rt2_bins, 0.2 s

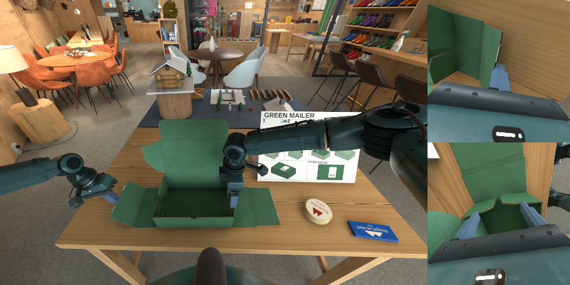R 454 -70 92, 1 -1 -100, -100 2 -1, 88. L 451 344 45, 0 -36 -93, 1 93 -36, 0. Base. Head -1 39. Camera 112 0 589, 78 -1 -63, -2 -100 0

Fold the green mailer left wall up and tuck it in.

0 128 128 128 128 128 128 46 128 127 130 128 128 127 254 128 128 128 128 128
